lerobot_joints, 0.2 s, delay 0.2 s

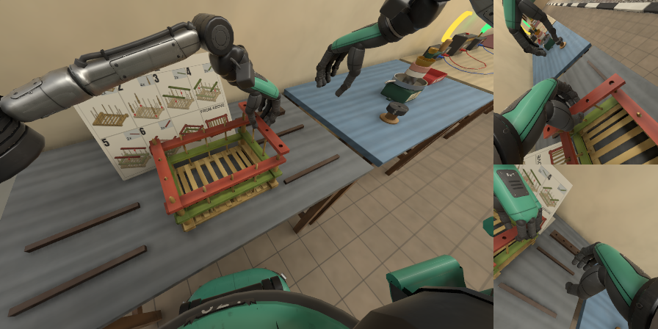R joints 87 81 -58 110 91 -75 9, 490 -330 266, 0 0 -100, 94 34 0, 40, tips 15 19 124, 21 74 125, 4 75 126, -13 75 122, -27 76 110. L joints 96 12 -80 84 93 -63 -10, 475 -149 189, 1 0 -100, -17 99 0, 20, tips 15 -31 123, 21 -66 125, 4 -66 125, -13 -65 122, -28 -64 109. Torso joints 239. Base. Head -14 44. Camera 135 -19 464, 60 -17 -78, -23 -97 3
{"right_j1.pos": 87.3, "right_j2.pos": 81.3, "right_j3.pos": -58.0, "right_j4.pos": 110.2, "right_j5.pos": 90.5, "right_j6.pos": -74.5, "right_j7.pos": 9.4, "right_grip.pos": 42, "right_thumb_x.pos": 14.8, "right_thumb_y.pos": 19.1, "right_thumb_z.pos": 124.0, "right_index_x.pos": 21.3, "right_index_y.pos": 73.9, "right_index_z.pos": 125.4, "right_middle_x.pos": 3.9, "right_middle_y.pos": 74.6, "right_middle_z.pos": 125.6, "right_ring_x.pos": -12.5, "right_ring_y.pos": 75.3, "right_ring_z.pos": 122.1, "right_little_x.pos": -27.4, "right_little_y.pos": 76.4, "right_little_z.pos": 109.5, "left_j1.pos": 95.5, "left_j2.pos": 12.2, "left_j3.pos": -79.8, "left_j4.pos": 83.9, "left_j5.pos": 92.7, "left_j6.pos": -62.8, "left_j7.pos": -10.1, "left_grip.pos": 21, "left_thumb_x.pos": 15.0, "left_thumb_y.pos": -30.8, "left_thumb_z.pos": 123.5, "left_index_x.pos": 21.0, "left_index_y.pos": -66.3, "left_index_z.pos": 125.2, "left_middle_x.pos": 3.8, "left_middle_y.pos": -66.0, "left_middle_z.pos": 124.8, "left_ring_x.pos": -12.9, "left_ring_y.pos": -64.5, "left_ring_z.pos": 121.5, "left_little_x.pos": -28.0, "left_little_y.pos": -64.0, "left_little_z.pos": 109.0, "t1.pos": 238.9, "forward.pos": 0.0, "left.pos": 0.0, "turn_left.pos": 0.0, "pan.pos": -13.6, "tilt.pos": 44.3}

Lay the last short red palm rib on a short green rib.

{"right_j1.pos": 87.3, "right_j2.pos": 81.3, "right_j3.pos": -58.0, "right_j4.pos": 110.3, "right_j5.pos": 90.5, "right_j6.pos": -74.6, "right_j7.pos": 9.4, "right_grip.pos": 42, "right_thumb_x.pos": 14.9, "right_thumb_y.pos": 19.0, "right_thumb_z.pos": 124.0, "right_index_x.pos": 21.2, "right_index_y.pos": 73.3, "right_index_z.pos": 125.4, "right_middle_x.pos": 4.0, "right_middle_y.pos": 74.5, "right_middle_z.pos": 125.6, "right_ring_x.pos": -12.5, "right_ring_y.pos": 75.4, "right_ring_z.pos": 122.0, "right_little_x.pos": -27.3, "right_little_y.pos": 76.6, "right_little_z.pos": 109.5, "left_j1.pos": 95.4, "left_j2.pos": 12.5, "left_j3.pos": -80.5, "left_j4.pos": 84.8, "left_j5.pos": 91.0, "left_j6.pos": -61.8, "left_j7.pos": -8.0, "left_grip.pos": 6, "left_thumb_x.pos": 15.1, "left_thumb_y.pos": -54.9, "left_thumb_z.pos": 114.5, "left_index_x.pos": 20.4, "left_index_y.pos": -50.0, "left_index_z.pos": 120.1, "left_middle_x.pos": 4.3, "left_middle_y.pos": -59.3, "left_middle_z.pos": 122.1, "left_ring_x.pos": -12.5, "left_ring_y.pos": -59.9, "left_ring_z.pos": 120.0, "left_little_x.pos": -27.9, "left_little_y.pos": -64.0, "left_little_z.pos": 109.0, "t1.pos": 238.9, "forward.pos": 0.1, "left.pos": -0.1, "turn_left.pos": 0.0, "pan.pos": -13.5, "tilt.pos": 44.2}
